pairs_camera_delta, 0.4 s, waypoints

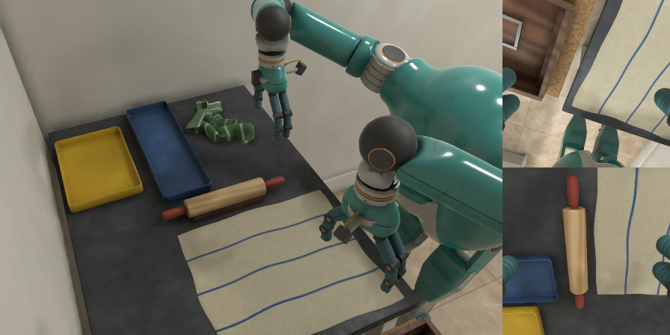R 44 -119 1093, 0 74 67, 42 61 -67, 109, tips 0 -64 146, 12 62 147, -12 62 147. L 173 143 747, -1 74 67, -69 -49 53, 109, tips 0 64 146, 12 -62 147, -12 -62 147. Base. Camera 932, 0 -74 -67

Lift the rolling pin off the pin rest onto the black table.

R: position x=-53 y=+65 z=+45 rotation rx=+0.0 ry=+0.4 rz=+0.3 grip=-27 thumb thumb_x=+0 thumb_y=+10 thumb_z=+0 index index_x=+0 index_y=-18 index_z=+0 middle middle_x=+0 middle_y=-18 middle_z=+0 | L: position x=+67 y=+41 z=+56 rotation rx=+0.3 ry=-23.5 rz=-21.1 grip=-27 thumb thumb_x=+0 thumb_y=-11 thumb_z=+0 index index_x=+0 index_y=+18 index_z=+0 middle middle_x=+0 middle_y=+18 middle_z=+0 | base forward=+0 left=+0 turn_left=+0.0
